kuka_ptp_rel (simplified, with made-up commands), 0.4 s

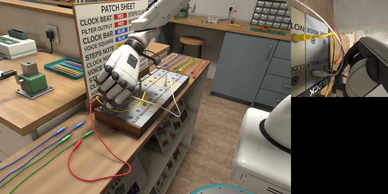R joints 3 26 109 -97 -78 17, 599 177 73, 50 42 -75, -65 76 0, 0, tips 25 54 155, 26 78 157, 9 63 90, -15 61 80, -32 60 72. Torso joints 459. Base. Camera 234 579 421, 40 -76 -51, -87 -50 6

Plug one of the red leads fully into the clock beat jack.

PTP_REL {A1 0.14, A2 0.76, A3 0.29, A4 0.50, A5 0.48, A6 -1.61}
GRIP(0.3)
